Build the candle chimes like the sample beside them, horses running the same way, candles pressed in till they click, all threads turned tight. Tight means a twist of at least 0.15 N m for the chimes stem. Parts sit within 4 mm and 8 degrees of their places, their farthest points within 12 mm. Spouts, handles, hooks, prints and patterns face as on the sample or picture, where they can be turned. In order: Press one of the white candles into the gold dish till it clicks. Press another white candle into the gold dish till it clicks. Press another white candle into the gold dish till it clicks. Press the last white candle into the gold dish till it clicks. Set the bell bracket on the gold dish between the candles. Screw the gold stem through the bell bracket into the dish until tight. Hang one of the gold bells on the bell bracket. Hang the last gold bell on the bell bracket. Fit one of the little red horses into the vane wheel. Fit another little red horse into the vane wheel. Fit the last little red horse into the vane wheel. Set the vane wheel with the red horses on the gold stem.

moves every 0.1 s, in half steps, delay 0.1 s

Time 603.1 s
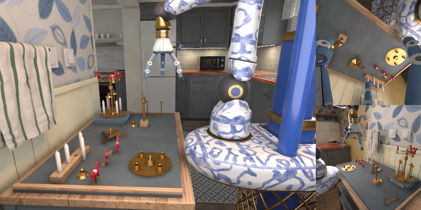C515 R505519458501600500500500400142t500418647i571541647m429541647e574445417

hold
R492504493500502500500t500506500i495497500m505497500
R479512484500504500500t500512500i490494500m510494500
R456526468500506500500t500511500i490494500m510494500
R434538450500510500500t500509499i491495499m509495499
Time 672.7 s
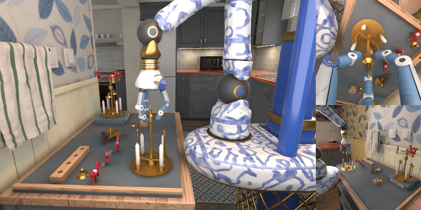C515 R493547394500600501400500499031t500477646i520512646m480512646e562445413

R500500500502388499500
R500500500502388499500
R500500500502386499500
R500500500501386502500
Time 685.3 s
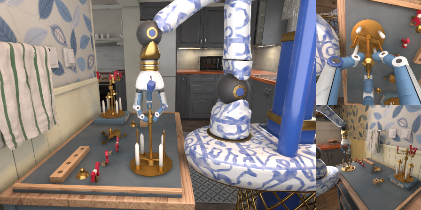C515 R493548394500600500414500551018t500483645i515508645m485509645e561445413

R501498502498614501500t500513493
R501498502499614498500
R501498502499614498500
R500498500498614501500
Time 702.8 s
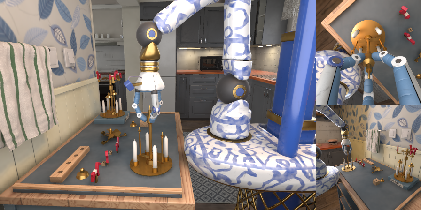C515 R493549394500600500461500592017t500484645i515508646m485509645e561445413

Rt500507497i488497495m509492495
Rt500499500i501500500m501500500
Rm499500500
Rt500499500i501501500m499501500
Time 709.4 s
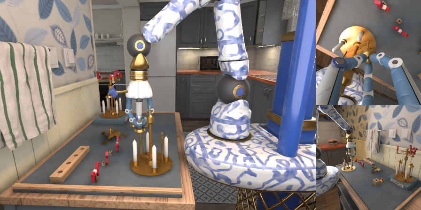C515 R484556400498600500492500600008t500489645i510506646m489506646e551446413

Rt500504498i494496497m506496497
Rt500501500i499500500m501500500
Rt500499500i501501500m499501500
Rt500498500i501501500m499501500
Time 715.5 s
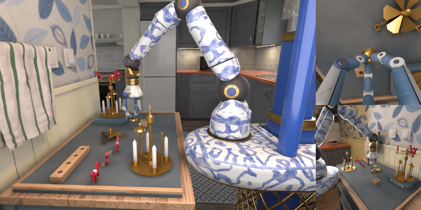C515 R471567465499600500426499567007t500492646i512507646m489507646e526457434

R565426417499494498500
R562430411499494498500
R558434409499494498500
R556436405499494498500
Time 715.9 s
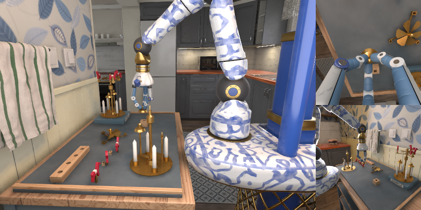C515 R485552447499600501423499564007t500492646i512507646m489507646e548447422

R553438400496492498500
R548442399496492498500
R542446393499494498500
R538452386499494498500
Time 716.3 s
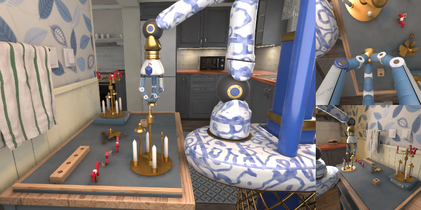C515 R495539426499600501420499559007t500492646i512507646m489507646e568445415

R535458383498492497500
R528470380496492498500i486494493
R522486381497492499500
R514512400497494499500
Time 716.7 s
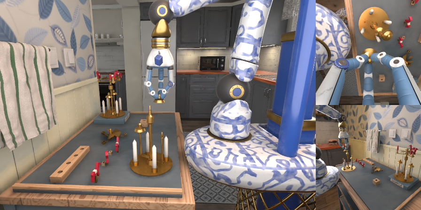C515 R502532402499600501417499555007t500492646i512507646m489507646e580446412

R506536425497496499500
R500564456
R500580479
R500570496
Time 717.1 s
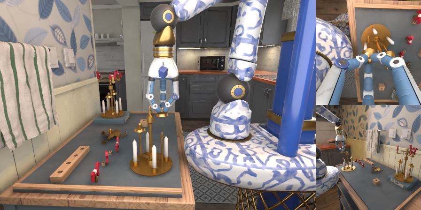C515 R503541388500600501415499553007t500492646i511507646m489506646e576446412

R500550500
R500526500
R499508498
hold
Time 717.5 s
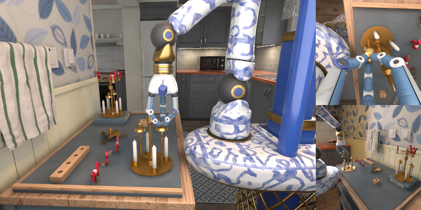C515 R503550388500600500415500553007t500492646i511507646m489506646e569445412

hold
R502502499
R501506497501500502500
R501514497
R499520498t500509495i486494492m514493492
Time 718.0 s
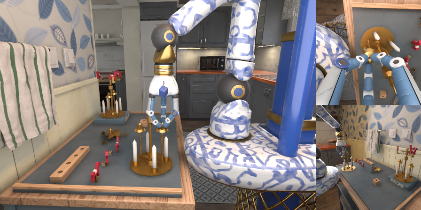C515 R503551388499600501415499553007t500492646i511507646m489506646e569445412

R500522500
R500520500
R500514500
R500504500
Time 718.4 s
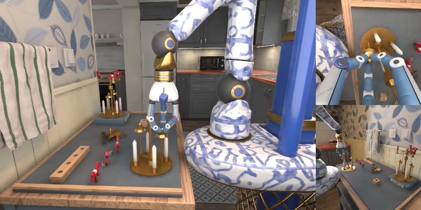C515 R503556388499600501415499553007t500492646i511507646m489507646e566445412

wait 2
R500502500t500507497i490495495m511495495
Rt500502499i496498498m504498498
Rt500499500i501500500m499500500
Rt500499500i501501500m499501500
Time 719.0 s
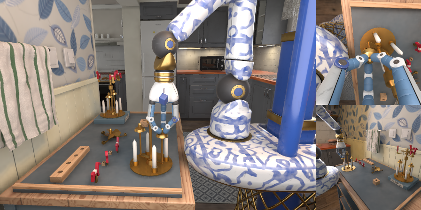C515 R503556388499600501415498553008t500491646i512507646m489507646e566445412

Rt500498500i501501500m498501500
R500498500t500498500i502501500m498501500
R500482500t500492500i505503500m495503500
R500460500t500487500i510506500m490506500
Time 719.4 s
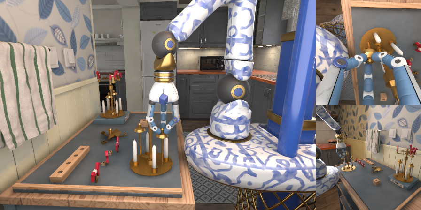C515 R503555388499600501415499553014t500488646i514508646m486508646e565445412

R498430501502498499500t500483500i514508500m487508500
R491408501502494499500t500487500i510506500m490506500
R476404502500486500500t500492500i505503500
R462414506499478498500
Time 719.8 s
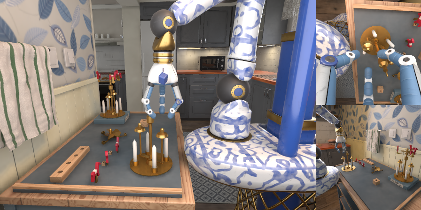C515 R502540388499600501414498550044t500471646i526516646m474515646e573445412

R440444509501468497500
R423480510502458499500
R406518513502448499500
R398548515500442500500
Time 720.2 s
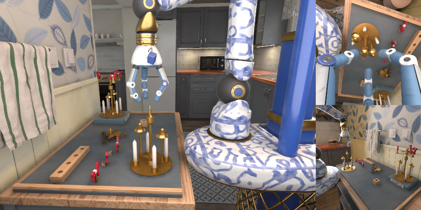C515 R489531389500600501404499526047t500469647i527516646m473516646e566445412

R400572514500442500500
R407586514501446502500
R416594511501452502500e391532514
R424600512499454503500
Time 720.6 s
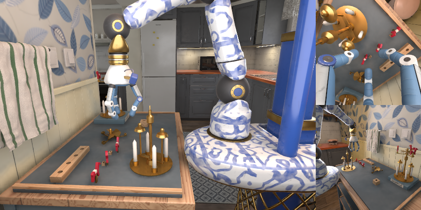C515 R469546392501600501401501486047t500469647i527516646m473516646e542448413

R434602510498462501500
R448598507499470503500
R468578505499482503500
R485552502499492503500
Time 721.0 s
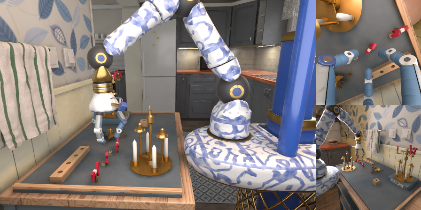C515 R456567394501600500408501462047t500469647i527516646m473516646e521457416

R496526500
hold
hold
hold
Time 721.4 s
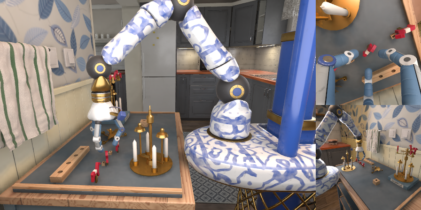C515 R455571394500600500408500460047t500469647i527516646m473516646e517460416

R500510500500512500500t500505500i497498500m504498500
R498522501500522500500
R498532501500520500500t500505500i497498500
R500534500500512500500t500505500i497498500m503498500
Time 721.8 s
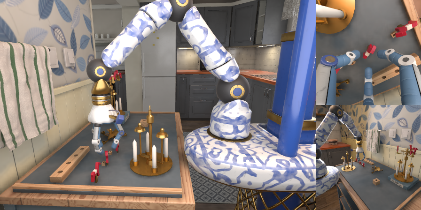C515 R455575394500600500405500469040t500473647i524514646m476514646e516461416

R501530502t500505500i497498500m503498500
R500526500t500505500i497498500m503498500
R500514500t500505500i496498500m503498500
Rt500505500i497498500m503498500
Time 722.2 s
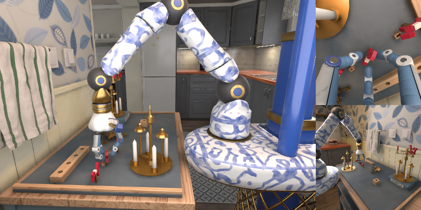C515 R455581394500600500404500473031t500479646i521512646m479512646e512464415

Rt500505500i496498500m503498500
Rt500505500i496498500m504498500
Rt500505500i496498500m504498500
Rt500505500i496498500m504498500
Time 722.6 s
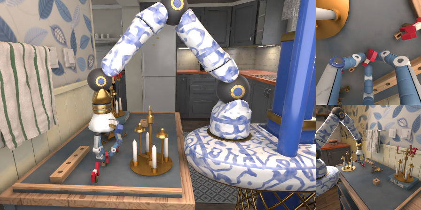C515 R455581394500600500404500473021t500485647i517510646m483510646e512464415

Rt500505500i496498500m504498500
R500498500t500499500i499499500m499500500
R500482500t500504498i496497498m504497498
R499462503t500508496i491494495m509494495
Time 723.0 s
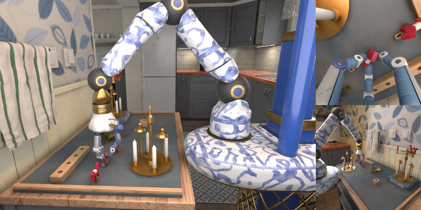C515 R455580394500600500404500472016t500487647i514509647m485510647e512464415

R496448516500506500500t500512494i488492493m513492493
R489446536499516498500
R476450571499532498500t500511494i492492495m508493495
R467458600498544497500i494493496
